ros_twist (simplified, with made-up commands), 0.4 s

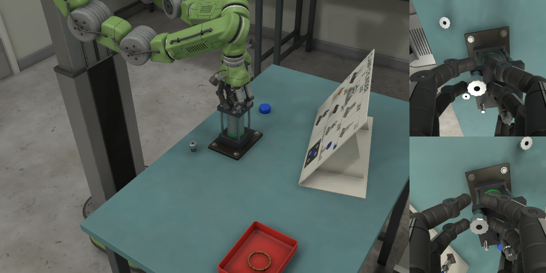R 601 -48 186, 0 0 -100, -98 19 0, 9, tips 19 -15 144, 18 10 143, -18 21 146, -18 -19 145. L 543 50 186, 0 0 -100, 98 -19 0, 8, tips 18 15 144, 18 -10 143, -18 -20 146, -18 19 146. Base. Camera 1224 -984 935, -49 62 -61, 81 59 -5

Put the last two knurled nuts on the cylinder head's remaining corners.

right_twist: {linear: {x: -0.023, y: -0.015, z: 0.070}, angular: {x: 0.00, y: -0.01, z: 0.05}}
right_gripper: {position: 0.036}
right_thumb: {thumb_x: 0.000, thumb_y: -0.002, thumb_z: 0.001}
right_index: {index_x: 0.000, index_y: 0.005, index_z: 0.001}
right_middle: {middle_x: 0.000, middle_y: 0.007, middle_z: 0.001}
right_ring: {ring_x: 0.000, ring_y: -0.007, ring_z: 0.002}
left_twist: {linear: {x: -0.023, y: 0.032, z: 0.068}, angular: {x: 0.00, y: 0.00, z: 0.06}}
left_gripper: {position: 0.037}
left_thumb: {thumb_x: 0.000, thumb_y: 0.006, thumb_z: 0.002}
left_index: {index_x: 0.000, index_y: -0.006, index_z: 0.003}
left_middle: {middle_x: 0.000, middle_y: -0.007, middle_z: 0.003}
left_ring: {ring_x: 0.000, ring_y: 0.006, ring_z: 0.002}
cmd_vel: {linear: {x: 0.000, y: 0.000}, angular: {z: 0.000}}
